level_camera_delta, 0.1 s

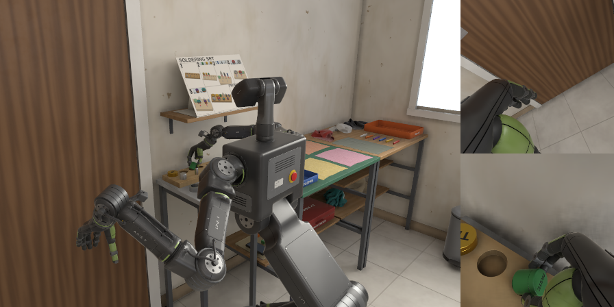R -193 663 1843, -19 95 -26, -79 2 62, 31, tips 15 23 124, 24 69 126, 6 68 125, -10 42 58, -22 41 53. L -360 587 906, 0 100 0, 75 0 -67, 96, tips 15 12 123, 21 -106 124, 4 -106 125, -13 -107 122, -28 -104 102. Base. Camera 711, 0 31 95, 100 0 0

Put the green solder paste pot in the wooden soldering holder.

R500496499505500495485t500507499i499495499m500497499r500500500l500501499 L500500500500500500500 B500500500
